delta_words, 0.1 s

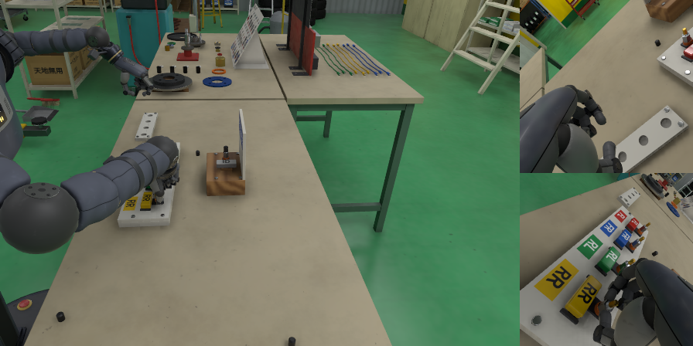R -235 584 810, -1 100 4, -26 -4 97, 3, tips 17 33 106, 18 59 108, 7 44 72, -10 40 64, -21 39 58. L -400 498 1286, 5 100 0, -100 5 2, 14, tips 17 -27 106, 18 -67 108, 7 -44 74, -10 -40 66, -21 -39 60. Base. Camera 621, 2 52 85, 100 -3 0

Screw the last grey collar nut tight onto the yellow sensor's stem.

R right 1 near 1 cw 18 close 3t502507497i501492496m500500497r500500497l501500497 L right 0 close 1t500500500i499500500m500500500l500500500
